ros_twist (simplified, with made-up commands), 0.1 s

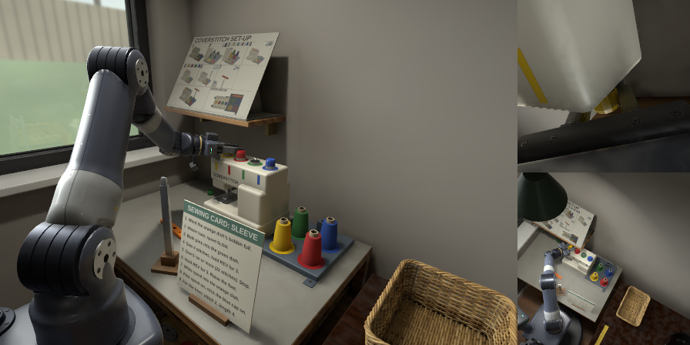R 649 181 259, 87 -46 -15, 47 88 0, 36. Base. Camera -62 -491 520, 74 59 -33, 64 -77 4

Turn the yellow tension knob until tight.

twist: {linear: {x: -0.004, y: 0.042, z: 0.000}, angular: {x: 0.00, y: 0.00, z: 0.00}}
gripper: {position: 0.035}
cmd_vel: {linear: {x: 0.000, y: 0.000}, angular: {z: -0.01}}
